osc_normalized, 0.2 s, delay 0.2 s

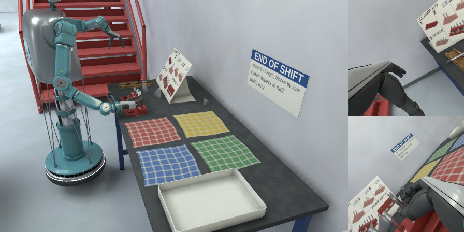R 354 -514 82, 88 47 -1, 47 -88 0, 21, tips 15 29 124, 21 65 125, 4 65 125. L 474 98 249, 0 0 -100, -100 0 0, 96, tips 15 12 123, 21 -106 124, 4 -106 125. Base. Camera -324 -1927 834, 49 72 -49, 84 -55 2

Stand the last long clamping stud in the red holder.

[-0.016, -0.008, 0.136, -0.035, 0.021, 0.008, 0.55, 0.000, 0.000, 0.000, 0.000, 0.000, 0.000, 0.000, 0.000, 0.000, 0.000, 0.000, 0.000, 0.000, 0.000, 0.000, -1.00, 0.000, 0.000, 0.000, 0.000, 0.000, 0.000, 0.000, 0.000, 0.000, 0.000, 0.000, 0.000]
